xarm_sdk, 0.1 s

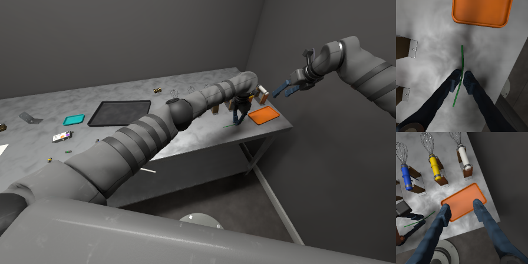R 702 -302 187, 47 13 -87, 26 -96 0, 48. L 639 -123 22, 5 -9 -99, -84 -54 0, 6. Camera 95 12 571, 62 10 -78, 16 -99 0
right.set_servo_cartesian([701.7, -301.7, 186.5, 179.9, -29.1, 15.3])
right.set_gripper_position(327)
left.set_servo_cartesian([638.9, -123.0, 21.7, 179.8, -5.8, -57.4])
left.set_gripper_position(43)

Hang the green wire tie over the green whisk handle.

right.set_servo_cartesian([701.8, -301.5, 186.6, 179.9, -29.2, 15.3])
left.set_servo_cartesian([639.8, -122.7, 8.7, 180.0, -5.9, -57.4])
left.set_gripper_position(52)
